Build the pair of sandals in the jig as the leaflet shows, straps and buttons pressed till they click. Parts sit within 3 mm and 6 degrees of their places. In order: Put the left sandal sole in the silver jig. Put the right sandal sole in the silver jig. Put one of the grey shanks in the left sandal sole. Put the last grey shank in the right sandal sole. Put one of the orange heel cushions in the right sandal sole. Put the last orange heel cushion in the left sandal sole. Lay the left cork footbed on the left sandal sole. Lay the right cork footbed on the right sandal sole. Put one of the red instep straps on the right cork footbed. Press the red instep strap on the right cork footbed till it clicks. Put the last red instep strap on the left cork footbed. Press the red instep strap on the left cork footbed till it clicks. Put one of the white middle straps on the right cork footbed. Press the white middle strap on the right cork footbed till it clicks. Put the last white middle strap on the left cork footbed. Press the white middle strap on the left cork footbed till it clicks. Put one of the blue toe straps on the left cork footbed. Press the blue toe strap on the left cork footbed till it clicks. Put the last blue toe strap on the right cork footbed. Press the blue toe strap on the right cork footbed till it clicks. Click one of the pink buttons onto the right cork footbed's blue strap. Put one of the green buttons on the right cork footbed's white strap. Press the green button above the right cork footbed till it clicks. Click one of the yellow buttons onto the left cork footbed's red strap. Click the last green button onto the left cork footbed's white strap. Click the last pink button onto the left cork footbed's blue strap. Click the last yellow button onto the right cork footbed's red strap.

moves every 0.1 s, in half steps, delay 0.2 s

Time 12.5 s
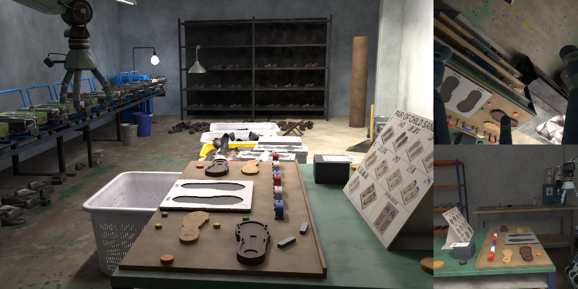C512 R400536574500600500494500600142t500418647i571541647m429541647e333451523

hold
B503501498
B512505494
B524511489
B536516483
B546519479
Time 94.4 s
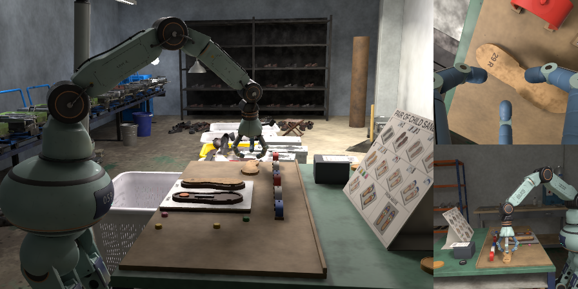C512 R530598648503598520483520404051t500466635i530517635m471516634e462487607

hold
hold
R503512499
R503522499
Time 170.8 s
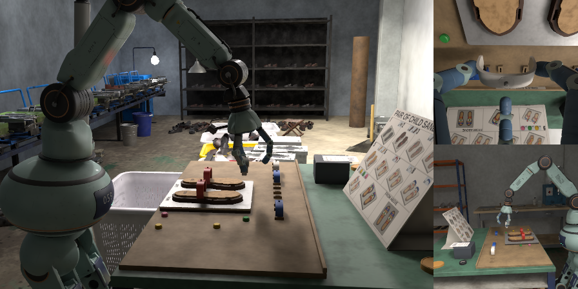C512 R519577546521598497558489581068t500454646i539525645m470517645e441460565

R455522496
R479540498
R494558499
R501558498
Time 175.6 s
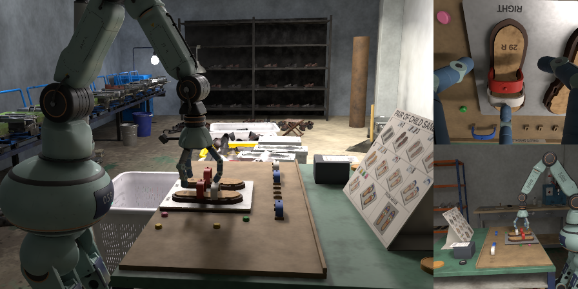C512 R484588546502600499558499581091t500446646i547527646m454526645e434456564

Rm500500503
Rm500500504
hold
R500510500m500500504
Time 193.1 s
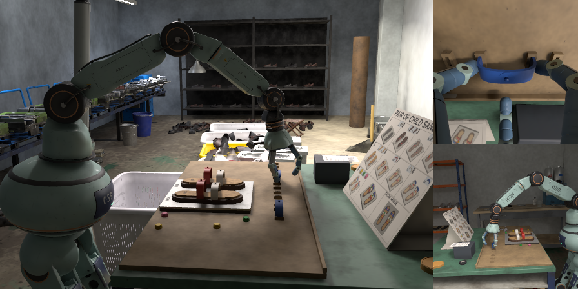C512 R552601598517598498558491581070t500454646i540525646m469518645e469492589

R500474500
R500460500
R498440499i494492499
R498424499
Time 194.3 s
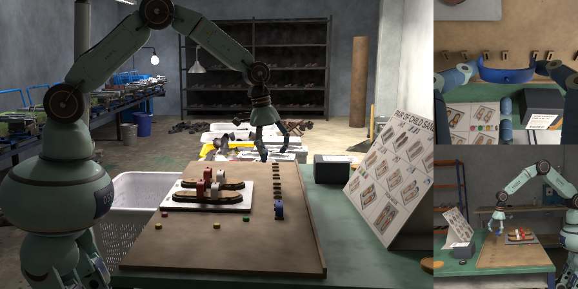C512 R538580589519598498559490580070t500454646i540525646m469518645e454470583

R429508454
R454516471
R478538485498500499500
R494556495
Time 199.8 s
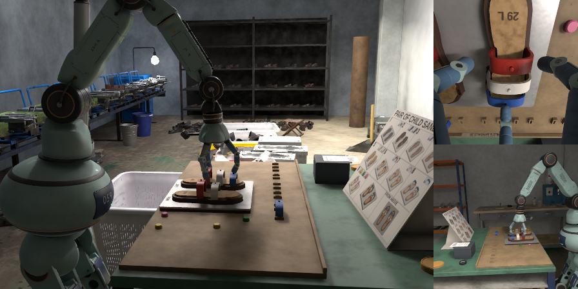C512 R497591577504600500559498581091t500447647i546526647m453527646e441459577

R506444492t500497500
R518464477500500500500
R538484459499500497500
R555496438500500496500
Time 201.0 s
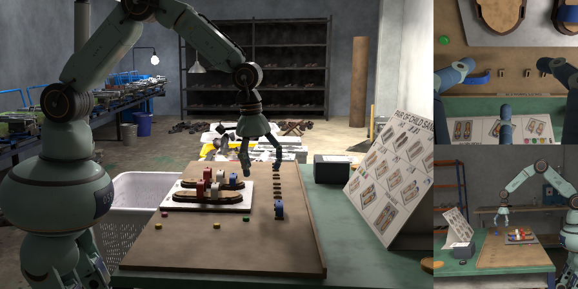C512 R528580542511599499559494580089t500448647i545526647m455526646e450468563

R559504433497500492500
R543512454498500495500
R524528474498502495500
R510546489
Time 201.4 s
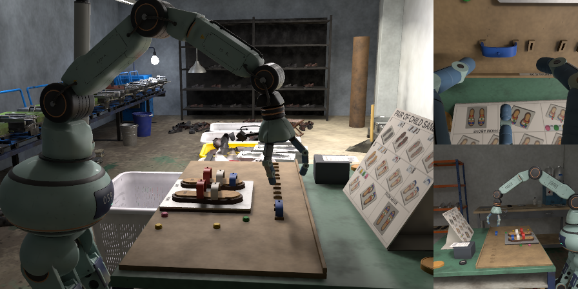C512 R542581526516599499558492581089t500448647i545526647m455526646e458479555

R503550499
R502540501
R500526500
hold
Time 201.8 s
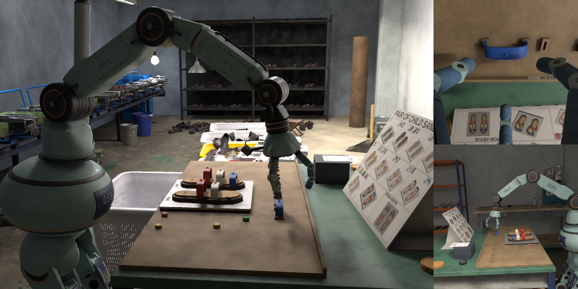C512 R544590524517598498559491580089t500448647i545526647m455526646e461485552

hold
hold
R500508500500498500500
R500518500
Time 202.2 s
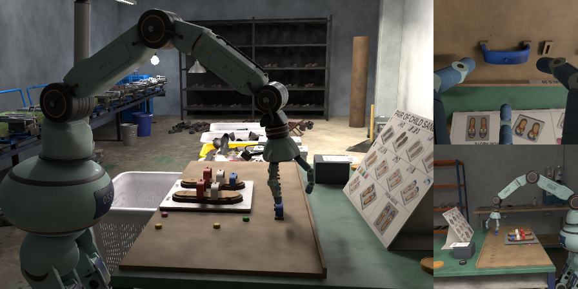C512 R544592523518598498559491580089t500448647i545526647m455526646e462486552

R500530500
R499538502
R499534502
R502522501
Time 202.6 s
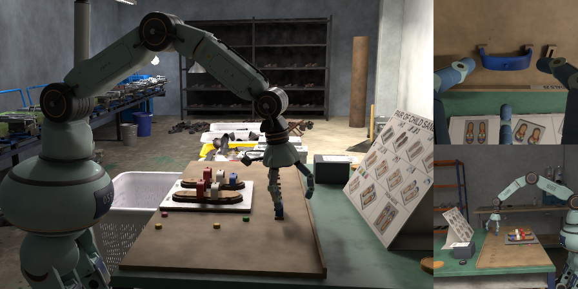C512 R544597523518598498558491581089t500448647i545526647m455526646e463488552

R500512500
hold
hold
hold
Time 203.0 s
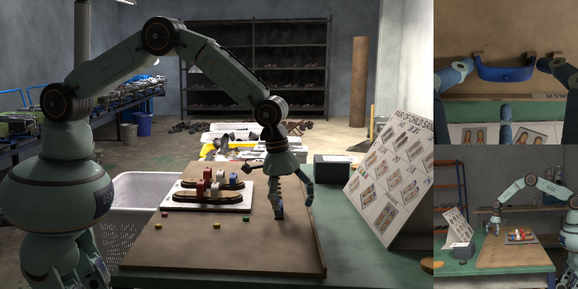C512 R544601524518598498558491581089t500448647i545526647m455526646e465491551

Rt500511497i490494497m510494497
Rt500503500i496498500m504498500
Rt500506500i492495500m508495500
Rt500504501m505497501
Rt500508500i492494500m507496500
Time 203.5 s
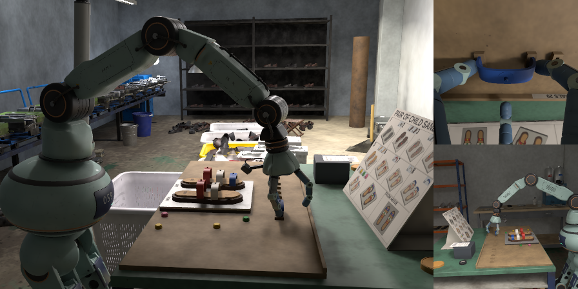C512 R544601524518598498558491581079t500452646i541525646m460523645e465491551

Ri492494499
hold
Rt500507499
Ri493493499
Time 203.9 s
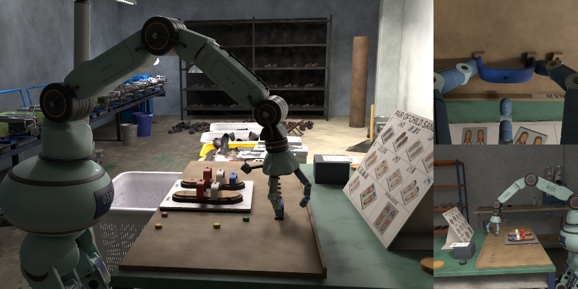C512 R544601524518598498558491581072t500453647i540525647m466519646e465491551

hold
R500498500
R500494500
R500490500
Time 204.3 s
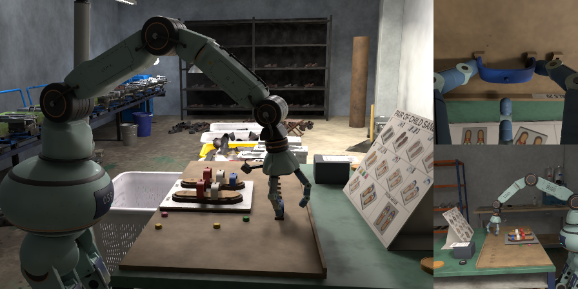C512 R544601524518598498558491581072t500454647i540525646m467519646e465491551

R497482501
R497472501
R500454500
R500432500i494491499
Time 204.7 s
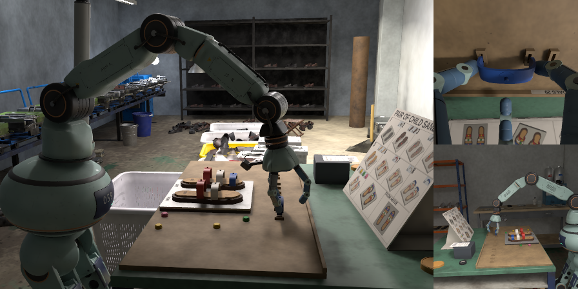C512 R543598524518598498558491581071t500454647i540525646m467519646e464489551

R497428501
R491438505
R478458514
R457482528
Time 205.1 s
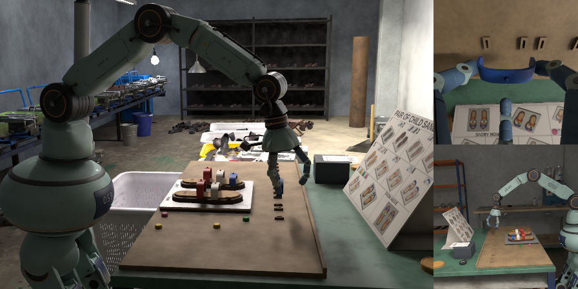C512 R543584524518598498558491581071t500454647i540525647m467519646e460483553

R434496544
R413500555498502499500
R404500560
R408500560
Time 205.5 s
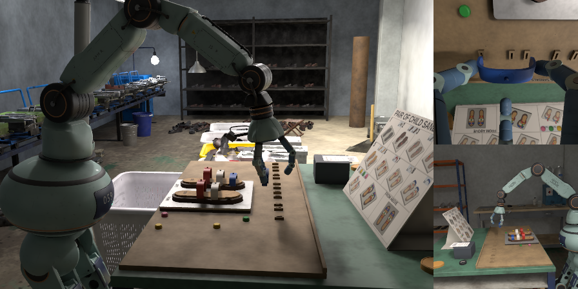C512 R532580531518598498559491581071t500454647i540525647m467519646e453473557

R426506546500500500500
R451514532
R472530520
R489550508
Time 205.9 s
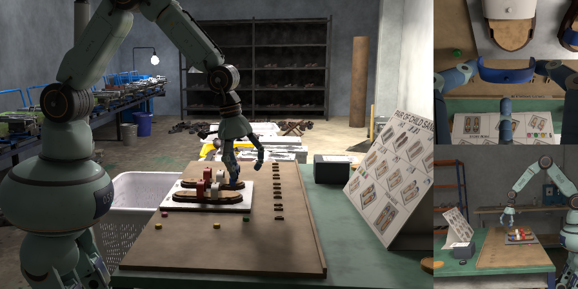C512 R514581543520598496559491580071t500454647i540525647m467519646e441461564

R498554499
R501542498
R500524500
hold
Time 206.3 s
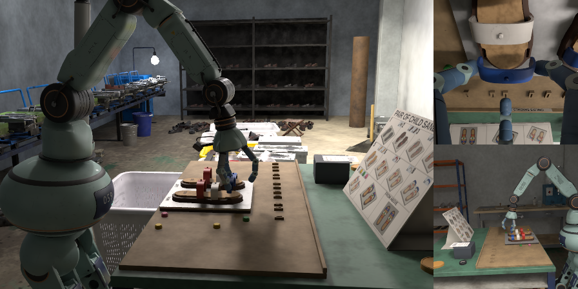C512 R512591544519598497559491580071t500454647i540525647m467519646e444463563

R500502500
Ri495490499
hold
hold
R498502499
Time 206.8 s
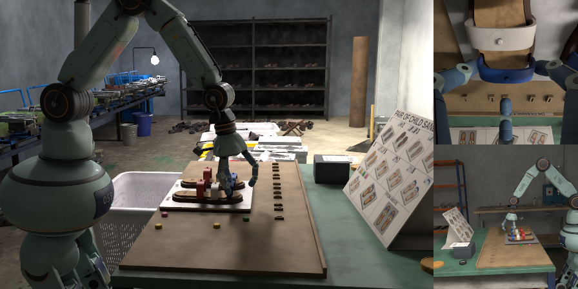C512 R512593544519598497559491580071t500454647i540525647m467519646e446465563

R498506499
R498506499
R500506500
R500506500
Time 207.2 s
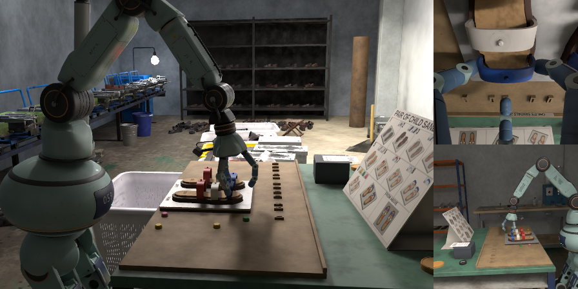C512 R512593544519598497559491580072t500454647i541524647m467519646e446465563

R500508500
R500508500
hold
hold
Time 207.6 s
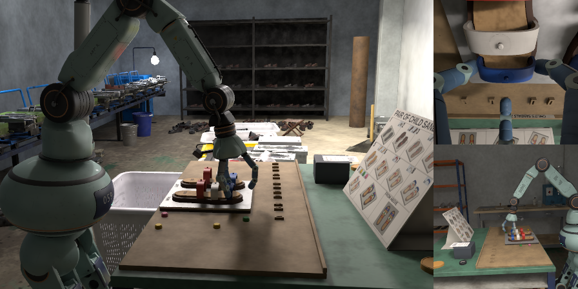C512 R512595544519598497559491580072t500454647i541524647m467519646e447466562

hold
Rt500503500i497496500
Rt500499500i500500501
Rt500498500i502501500m498501501
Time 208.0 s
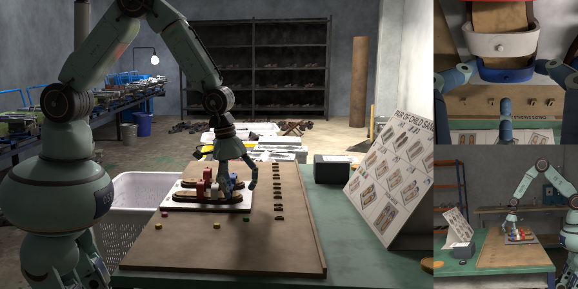C512 R512595544519598497559491580072t500454647i541524647m467519646e447466562

Rt500496500i504502500m496502501
Rt500493500i507503499m490506501
Rm490506500
Rt500497500i502501500m491505500
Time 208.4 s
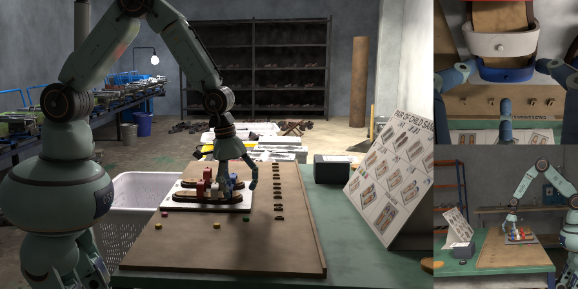C512 R512595544519598497559491580078t500450647i544526647m465520647e447466562

hold
Rm497502500
Rm498501500
R500492500
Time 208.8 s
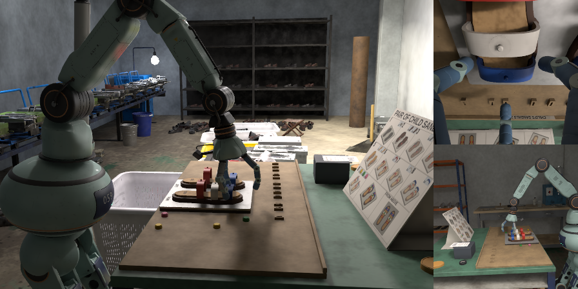C512 R512595544519598497559491580091t500446647i547527647m455526647e447466562

R500480500
R493470501499500502500
R479466501502500505500
R462472504503500512500
R442488505502498519500
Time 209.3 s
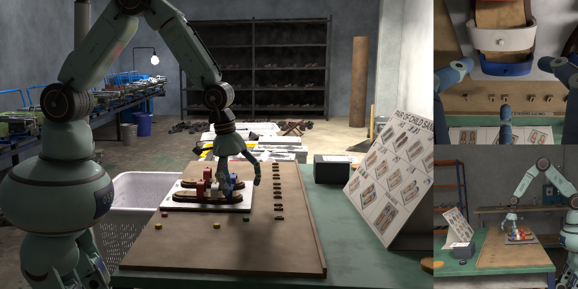C512 R511592544519598496559492580092t500446647i547527647m454527647e445464563

R435498506503498521500
R441500507504500520500
R457502506502500514500
R476506504
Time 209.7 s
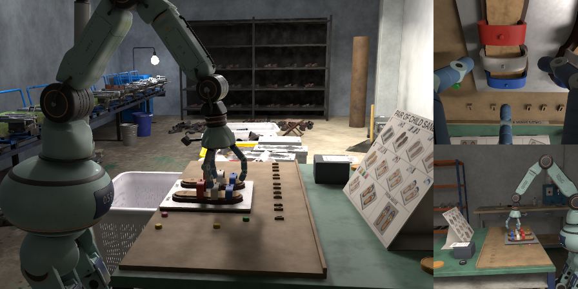C512 R500588545507600499559497581092t500446647i547527647m454527647e440460564

R493512501500500504500
R498518499501500503500
R500522500
R499524502
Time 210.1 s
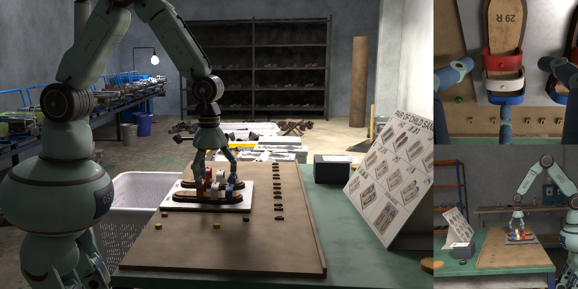C512 R493589546501600500559500581092t500446647i547527647m454527647e440460564

R497526501
hold
Rm500501503
hold
